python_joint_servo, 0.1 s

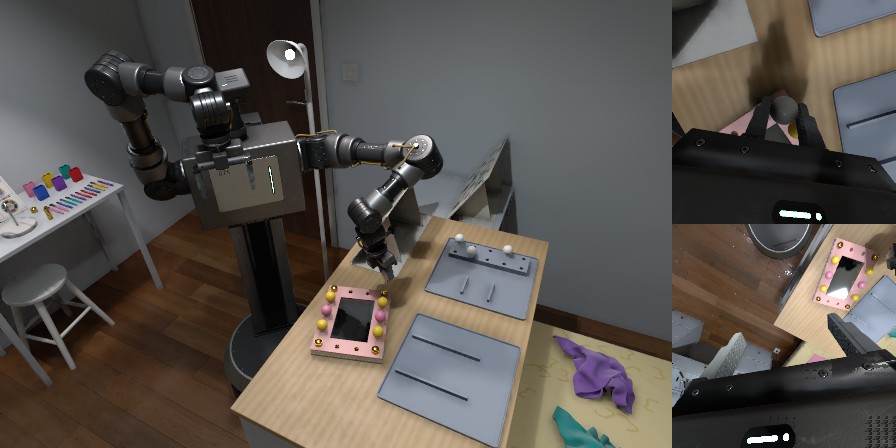R joints 163 4 -120 98 -53 69 -173, 384 -51 553, 0 0 -100, 0 100 0, 110. L joints 108 42 -131 129 -76 -5 100, 378 383 127, -8 29 -95, 95 30 1, 33. Torso joints 726. Base. Camera 1365 -7 1100, -79 18 -59, 27 96 -6
right.servo_j([2.846, 0.076, -2.095, 1.710, -0.932, 1.203, -3.017])
right.gripper.move(0.110)
left.servo_j([1.879, 0.729, -2.294, 2.254, -1.327, -0.089, 1.740])
left.gripper.move(0.033)
torso.move(0.726)
base.move(0.000, 0.000, 0.000)

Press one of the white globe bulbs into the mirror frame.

right.servo_j([2.848, 0.074, -2.096, 1.707, -0.933, 1.206, -3.019])
left.servo_j([1.840, 0.609, -2.258, 2.321, -1.310, -0.078, 1.924])
left.gripper.move(0.023)
torso.move(0.725)
